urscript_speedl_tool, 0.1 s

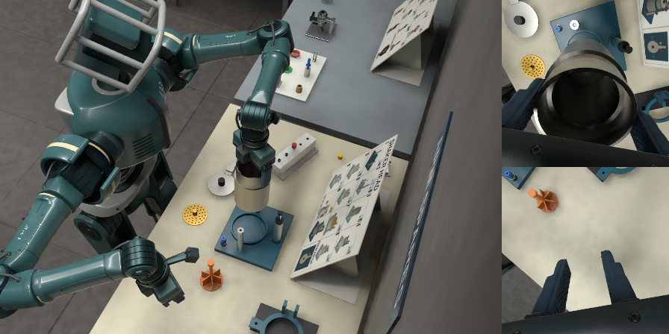R -132 1127 516, 22 96 14, 54 0 -84, 36. L 42 1127 849, 1 100 0, 63 0 -78, 88. Base. Camera 2294, 3 79 61, 100 -3 0

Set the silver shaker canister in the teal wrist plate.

speedl(in_tool([0.000, 0.000, 0.000, 0.00, 0.00, 0.00]), a=5) # right
rq_move(171) # right
speedl(in_tool([-0.001, 0.000, 0.227, 0.00, 0.00, 0.00]), a=5) # left
rq_move(74) # left
set_base([0.000, 0.000, 0.00])
